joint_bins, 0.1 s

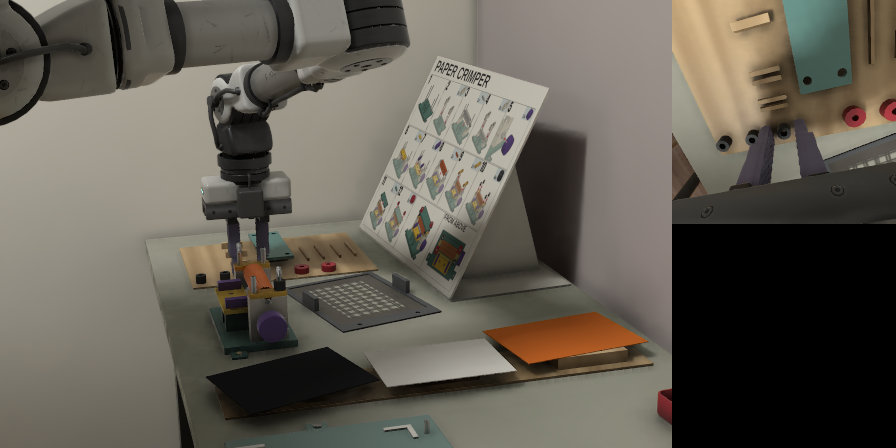R joints -17 92 -110 98 -90 70 18, 467 458 741, -1 0 -100, 99 11 -1, 23. Torso joints 604. Base. Camera 429 -958 1191, 10 96 -27, 99 -12 -3

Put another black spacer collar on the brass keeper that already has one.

128 128 128 128 128 128 129 22 128 128 128 128
